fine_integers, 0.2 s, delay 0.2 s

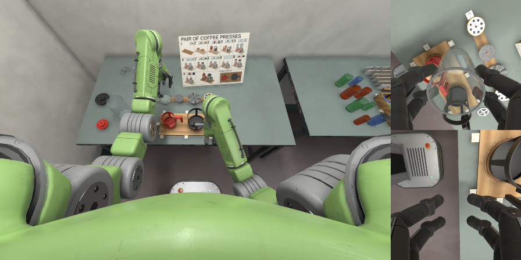R 367 -68 160, 0 0 -100, 100 -1 0, 32, tips 18 -24 146, 18 24 147, -18 24 147, -18 -24 146. L 595 166 228, 0 0 -100, 86 -50 0, 53, tips 19 35 146, 18 -35 146, -18 -34 146, -18 34 146. Base. Head 0 66. Camera 93 0 849, 40 0 -91, 0 -100 0
36662,-6828,16046,-22308,-22099,-1,3198,1817,-2392,14636,1842,2406,14680,-1842,2393,14659,-1842,-2403,14623,59514,16636,22792,-27215,-15650,54,5345,1852,3484,14617,1842,-3461,14617,-1842,-3412,14615,-1842,3435,14609,0,0,0,3,11519

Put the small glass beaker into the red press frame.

36671,-6835,16045,-22312,-22101,-10,3197,1817,-2400,14634,1842,2454,14668,-1842,2485,14648,-1842,-2493,14616,58182,13708,20319,-24985,-18973,45,3889,1827,1935,14245,2042,-1161,14017,-1642,-1112,14015,-1642,1134,14009,-8,-2,0,7,11504
